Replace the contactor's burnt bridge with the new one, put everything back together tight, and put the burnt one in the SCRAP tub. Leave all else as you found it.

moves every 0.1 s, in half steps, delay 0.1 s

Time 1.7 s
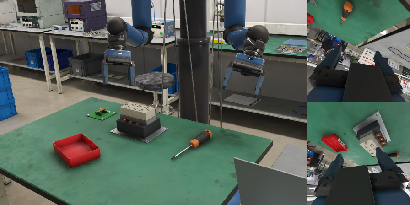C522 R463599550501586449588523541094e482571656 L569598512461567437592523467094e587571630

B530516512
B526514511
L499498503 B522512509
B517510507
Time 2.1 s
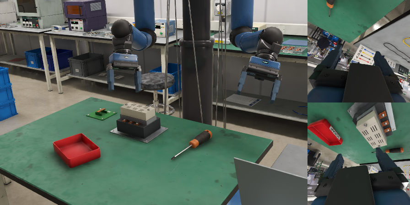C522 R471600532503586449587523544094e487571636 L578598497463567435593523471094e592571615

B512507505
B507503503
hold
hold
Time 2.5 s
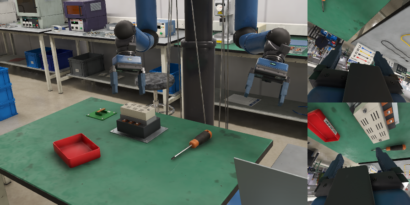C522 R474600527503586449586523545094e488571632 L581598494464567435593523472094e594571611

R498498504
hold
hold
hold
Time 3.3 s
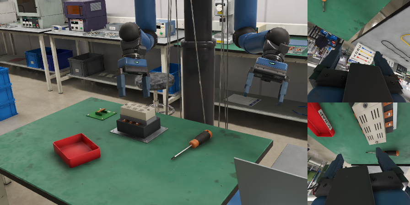C522 R483604523504589455568530567094e488571627 L581598495464567435593523472094e594571611

R586540463515430533500
R586540463515428533460
R584540464515428531472
R583538462515426531500
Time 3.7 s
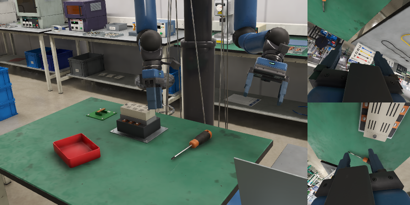C522 R499612516502594467522532592054e489570616 L581598494464567435593523472094e594571611

R583538462515424531500
R583538462514424529500
R579538463513426527500
R573534466512430526500
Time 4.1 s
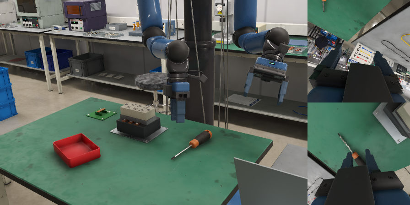C522 R519622507494597478455517588037e499563596 L581598494464567435593523472094e594571611

R559526473511444521500
R541518483507460514500
R521510491504478507500
hold
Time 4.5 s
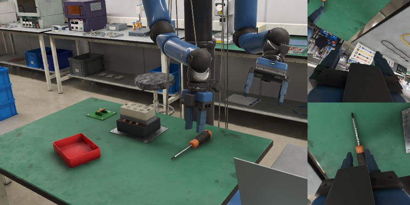C522 R529627502489598482428505569037e506558587 L581598494464567435593523472094e594571611

hold
hold
hold
hold
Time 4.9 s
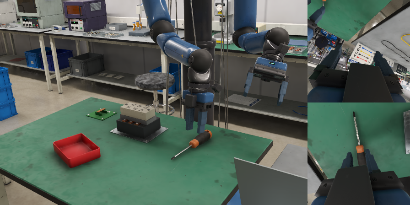C522 R529627502489598482428505569037e506557587 L580598495464567435593523472094e594571611

R496528498
R492554496499502498500
R491558494
R494548494
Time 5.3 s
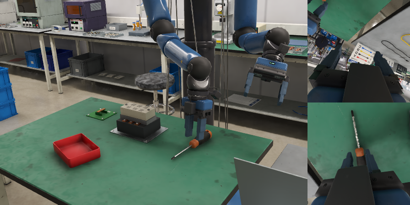C522 R527636501490598482429506570037e506556584 L581598494464567435593523472094e594571611

R497528495
R499512498
R500502500
hold
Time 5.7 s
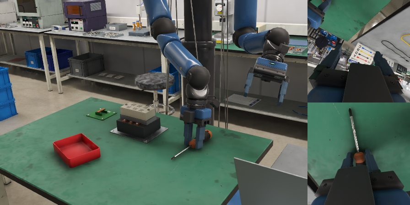C522 R527640501490598481429506570037e507554582 L581598494464567435593523472094e594571611

R500498500498500501476
R500500500
R500500500500500500500
hold
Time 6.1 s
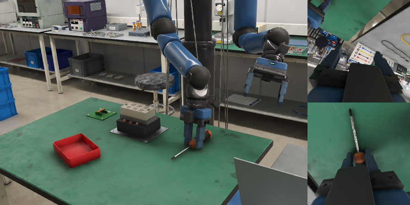C522 R527640501489598481429506570028e507554582 L581598494464567435593523472094e594571611

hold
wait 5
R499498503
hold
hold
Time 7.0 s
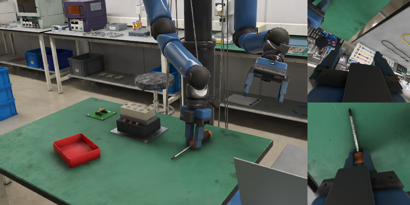C522 R527640501489598481429506570026e507555582 L581598494464567435593523472094e594571611

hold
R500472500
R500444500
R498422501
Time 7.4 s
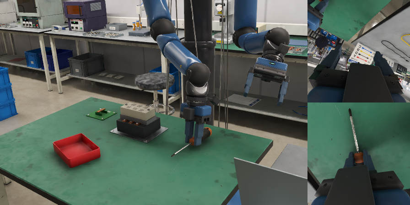C522 R527636501490598481429506570027e506555583 L581598494464567435593523472094e594571611

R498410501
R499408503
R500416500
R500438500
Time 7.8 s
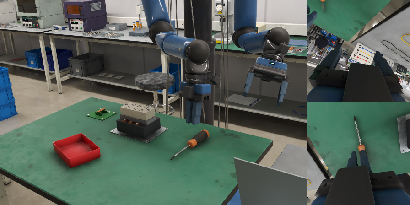C522 R527616501490598480429507570013e505558587 L581598495464567435593523472094e594571611

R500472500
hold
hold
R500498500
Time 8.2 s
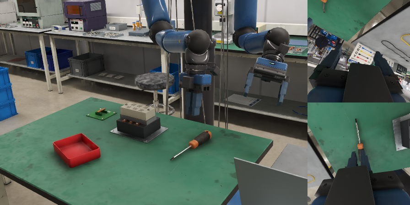C522 R527611501489598481429506570013e505558587 L581598494464567435593523472094e594571611

R500502500500500500524
R501522502
R502542503
R503554505
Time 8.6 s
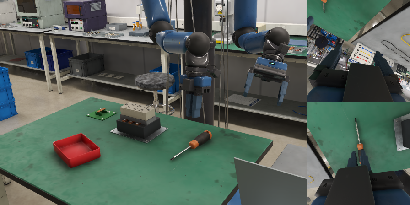C522 R527616501489598481429506570022e505558587 L581598494464567435593523472094e594571611

R503556505
R502548506
R501532504
R501516502
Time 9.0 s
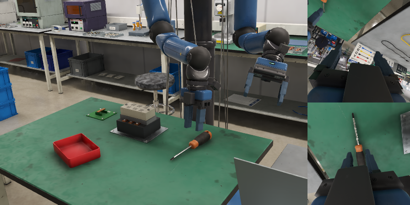C522 R527626502489598481429506570037e505558587 L581598494464567435593523472094e594571611

hold
hold
R499502498
R498526494
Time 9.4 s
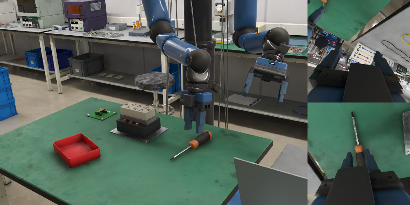C522 R528627502489598481429506570037e505558587 L581598494464567435593523472094e594571611

R498552489
R497556488503500501500
R496546491
R497528492
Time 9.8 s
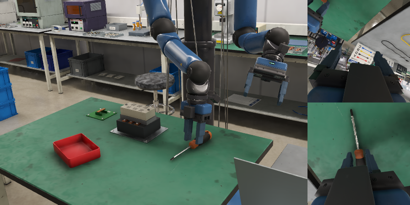C522 R527638500489598482429505570037e507554581 L581598494464567435593523472094e594571611

R499512498
R500502500
hold
hold
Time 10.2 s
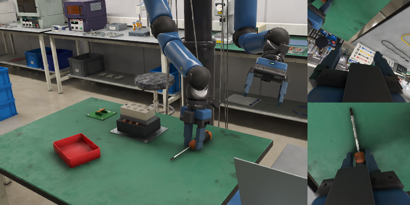C522 R527640500489598482429505570037e507553580 L581598494464567435593523472094e594571611

R500500500500500500476
hold
hold
R500498500
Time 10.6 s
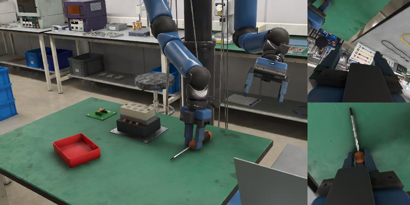C522 R527640500489598482429505570027e507553580 L581598494464567435593523472094e594571611

hold
hold
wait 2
R500472500
R500444500
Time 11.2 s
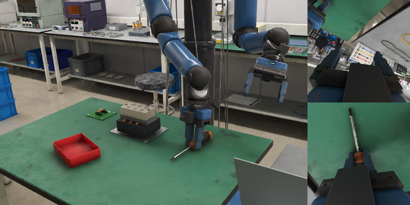C522 R527637499489598482429505570026e507554581 L581598494464567435593523472094e594571611

R499424503
R499410503
R498408501500500500500
R500414500
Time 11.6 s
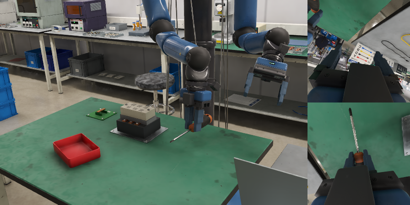C522 R527621500489598482429505570026e505556585 L581598494464567435593523472094e594571611

R500434500
R500454500
R500476500
hold
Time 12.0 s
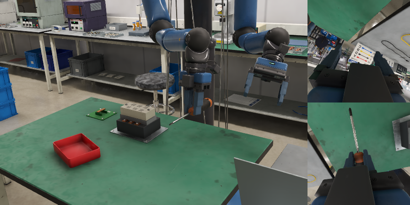C522 R527608500489598482429505570026e505557585 L581598494464567435593523472094e594571611

hold
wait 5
B497498499
B488493498
B476485496
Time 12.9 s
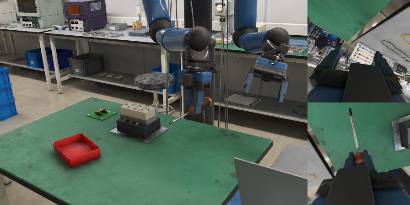C522 R526609500489598482429505570026e504557587 L580598495464567435593523472094e593571613

B466479494
B460475492
R496492512 B457474491
B460475492
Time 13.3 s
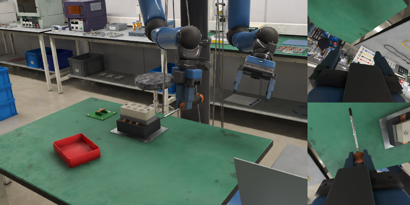C522 R517608518489598482430505571026e496557606 L571598511462567436593523470094e586571630

B468480494
B479486496
B491494498
hold
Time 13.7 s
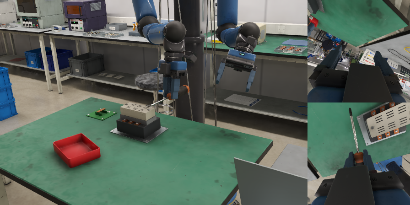C522 R510608533489598482431506573026e492557618 L563597526462567436592522468094e581571641

hold
hold
hold
hold
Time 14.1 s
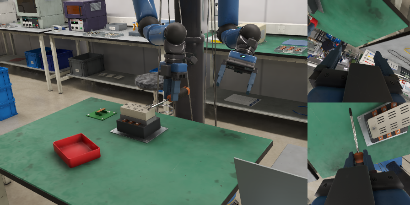C522 R510609531489598483431505573026e492557618 L564598524461567437592523468094e581571641

hold
hold
hold
hold
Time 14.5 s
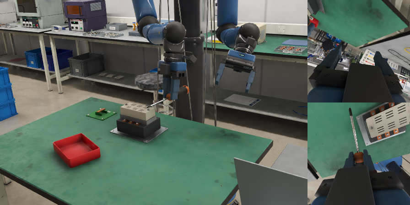C522 R510608533489598482431505573026e492557618 L563597525461567436592523468094e581571641

R499492491503502491500 L488490500491522482462
R497480488506504480500 L474476505479546461500
R492472484506504472500 L463466505470562448500
R491468479508504468500 L458460506466570441500
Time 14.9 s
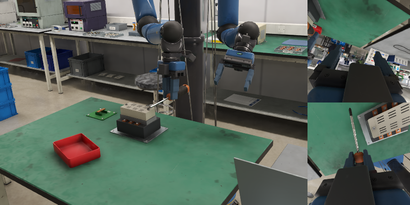C522 R510606530498599485434510574026e489555615 L560595525460568438585501447080e581571639

R492466477509506466500 L457460507465576439500
R494464476509506466500 L457462504464578438500
R494466476509506466500 L459460503462578439500
R494464476509506466500 L458460506461580440500
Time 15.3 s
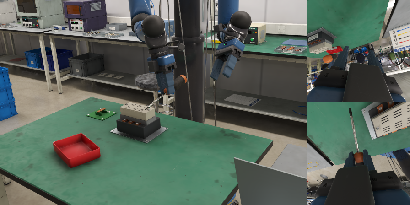C522 R508598525523597491441521578026e483551608 L550586526459571443532452418056e581571635

R494462476509506466500 L457458504462580441500
R492462477509504466500 L456458505462580441500
R492462477509504466500 L456456505459580441500
R492462477509506466500 L457460507459580441500
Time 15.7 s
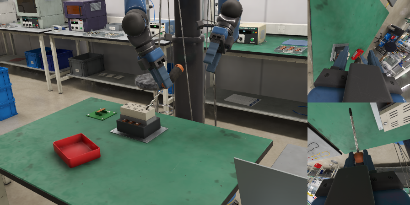C522 R506591520547588496451530582026e476544601 L541577527458574447458432439056e579570628

R492462477509506466500 L456460505460582443500
R493466478508506468500 L457458504461582444500
R493472483506504477500 L457456504458582444500
R495480489503502483500 L456456505458582444500
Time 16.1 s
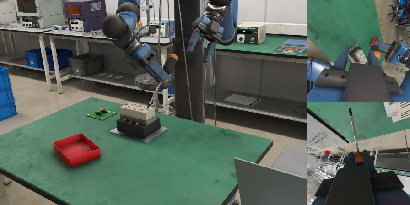C522 R505583515567574499462535586026e471537594 L531568528459576449412453501056e575569620

R498488494502502492500 L456456505459584445500
R499494498501502497500 L456458505459584445500
L455462501458582446500
R501500502 L453472497463576450500
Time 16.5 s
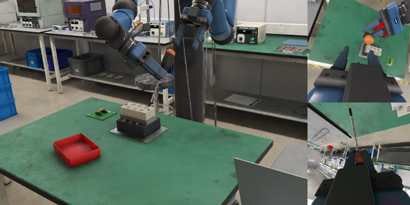C522 R504581513571570499465536587026e470535593 L521558529460577451423500564056e568566612

L459498489475550466500
L471518481487524484500
L487518487495510496500
L496506498
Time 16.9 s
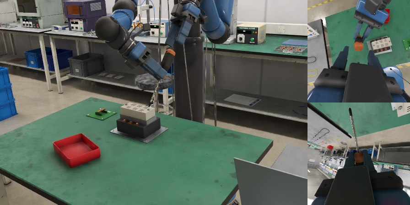C522 R504581513571570499465536587026e470536593 L514558527461578451449526582056e565564609

L501500502
hold
hold
hold
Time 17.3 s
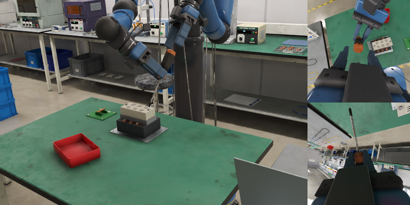C522 R504581513571570499465536587026e470536593 L513559526460578452451526583056e565564609

R498498501
R498498501 L498498501
hold
hold
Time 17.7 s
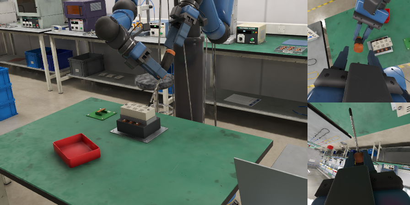C522 R504581513571570499465536587026e470536594 L513559526460578452451526583056e565564609

hold
L491520489501500497500
L481542474
L473556465
L470560462502500499500
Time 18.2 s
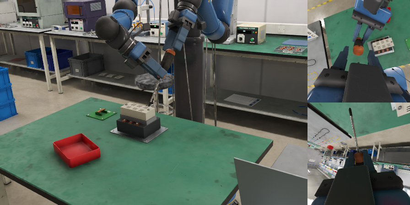C522 R504581514571570499465536587026e470536594 L510565523461579452451526583056e564564609

L475550469
L483534478
L492518488
L498508497
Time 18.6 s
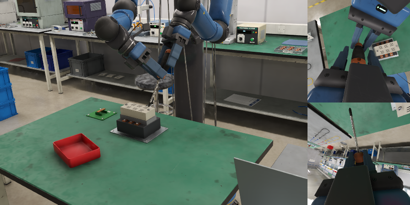C522 R504581513571570499465536587026e470536594 L506575517461579453451526583056e563563608

L500502500
hold
L500498500497500499460
L500498500499500498460
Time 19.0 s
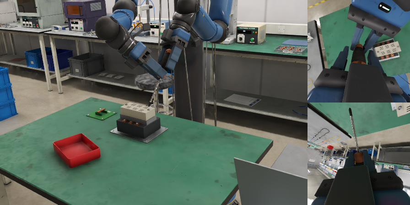C522 R504581514571570499465536587026e470536594 L505576516461579452451526583056e563563608

L498500501500500500460
hold
L501500502500500500460
L501498502500500500464
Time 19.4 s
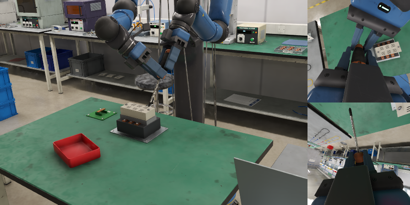C522 R504581513571570499465536587026e470536594 L505576516461579452451527583036e563563608

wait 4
R500500500500500500517
hold
hold
hold
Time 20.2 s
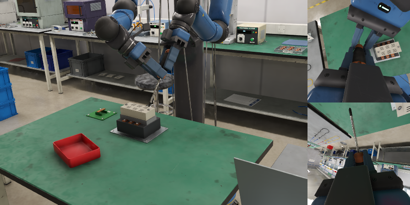C522 R504581513571570499465536587026e470535593 L505576516462579452451527583032e563563608

hold
hold
R489488502
R468468502
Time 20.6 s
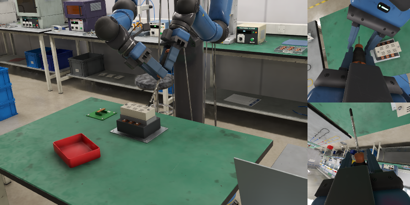C522 R504581513571570499465536587043e470535593 L505576516462579452451527583032e563563608

R445454507494496502500
R427452517482488502500
R424476533464476507532 L493500507497510492500
R432512549444462513500 L481500515494530480500
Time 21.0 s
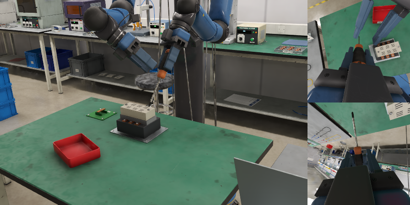C522 R491572516570571496460544580043e463540598 L505576516462579452452527584032e563563608

R441538560434452517500 L470502524492550469500
R442546562432448521500 L463502531491564461500
R442546562433448525500 L458504535489574457500
R442546562435446528500 L457502533490578459500
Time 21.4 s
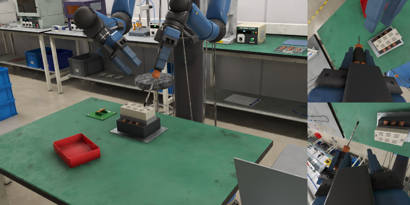C522 R477580528563576484431565532062e461555615 L498577522465586462497540592032e557560604

R442546562437444532500 L458502535491580461500
R442544562441444534500 L458502535492580462500
R442544562444444539500 L460502534493580464500
R442544562446442542500 L460502534494582468500
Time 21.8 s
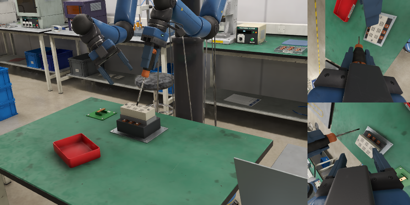C522 R464590542553579471416546472075e462564633 L489578529473593475560536571032e549555600

R442544562449442543500 L458502535495584470500
R443542559455444544500 L460502534497586471500
R450536552463450541500 L460502534501586473500
R463528539471462533500 L460502534502586475500
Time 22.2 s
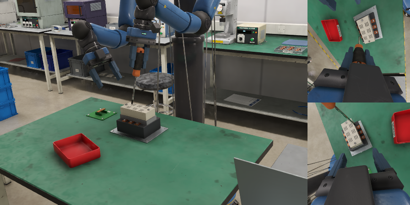C522 R452599555541583461430502429075e466569647 L480578536484598487597518517032e540549597

R478518524483476521500 L460500534503586479500
R490508511494490509500 L463500531504584481500
L469502525506572484500
L476504518505554490500
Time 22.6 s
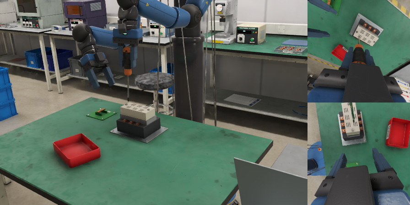C522 R447602560537583458442485420075e467570651 L471579544496600497590503456032e530542596

R502498499 L486504512503532493500
L494502506
L499500503500502500500
hold
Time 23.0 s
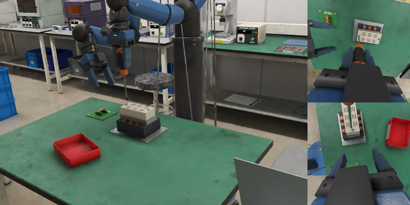C522 R447602559537583458442485420075e467570651 L468580546500600500579500439032e528540596

hold
hold
L501504497498500501500
L501512497497500502500
